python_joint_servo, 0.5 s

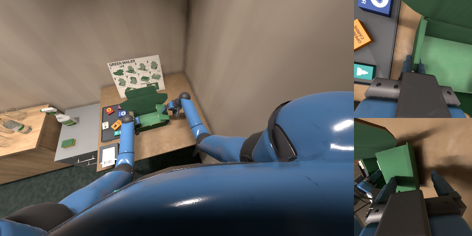R joints 0 18 76 30 -81 3, 592 -102 85, 21 50 -84, -1 -86 -51, 94. L joints -6 14 73 -3 -63 6, 605 165 23, 41 0 -91, -1 -100 0, 13. Torso joints 761. Base. Camera 92 -20 869, 47 -15 -87, -30 -95 0
right.servo_j([-0.006, 0.312, 1.318, 0.525, -1.408, 0.044])
right.gripper.move(0.094)
left.servo_j([-0.113, 0.241, 1.273, -0.047, -1.098, 0.112])
left.gripper.move(0.013)
torso.move(0.761)
base.move(0.000, 0.000, 0.000)

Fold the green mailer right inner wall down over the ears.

right.servo_j([-0.011, 0.317, 1.284, 0.554, -1.380, 0.034])
left.servo_j([-0.116, 0.232, 1.263, -0.050, -1.066, 0.118])
left.gripper.move(0.004)
